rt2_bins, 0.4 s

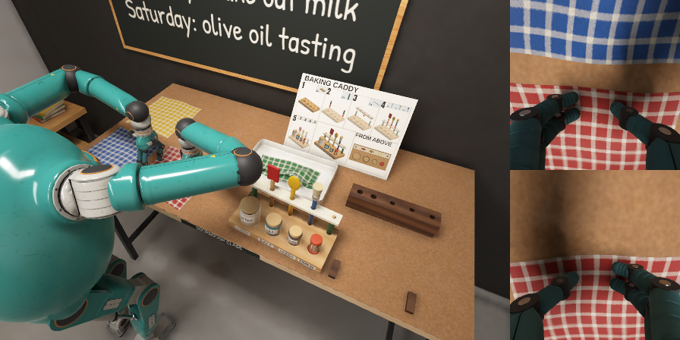R 401 -187 17, -2 1 -100, -100 -4 1, 41, tips 0 -30 146, 12 30 147, -12 26 146. L 396 17 17, -1 0 -100, 100 3 -1, 39, tips 0 28 146, 12 -29 147, -12 -27 146. Base. Camera -132 -750 828, 60 36 -71, 51 -86 0

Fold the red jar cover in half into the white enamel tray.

0 128 128 127 128 128 128 211 128 129 128 128 131 128 128 125 128 128 128 128 128 128 128 187 128 130 128 128 126 128 128 131 128 128 128 128
